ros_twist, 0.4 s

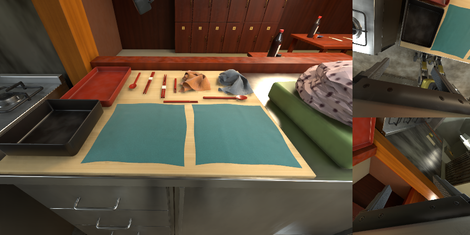R 575 142 354, 53 85 -4, -69 46 55, 110. L 319 359 265, 0 0 -100, 0 -100 0, 110. Base. Head 0 40. Camera 125 0 315, 77 0 -64, 0 -100 0

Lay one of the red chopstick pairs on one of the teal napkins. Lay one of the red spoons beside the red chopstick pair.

right_twist: {linear: {x: 0.168, y: -0.204, z: -0.185}, angular: {x: 0.25, y: 1.33, z: -1.10}}
right_gripper: {position: 0.110}
left_twist: {linear: {x: 0.000, y: 0.000, z: 0.000}, angular: {x: 0.00, y: 0.00, z: 0.00}}
left_gripper: {position: 0.110}
cmd_vel: {linear: {x: 0.000, y: 0.000}, angular: {z: 0.000}}
head: {pan: 0.00, tilt: 0.00}
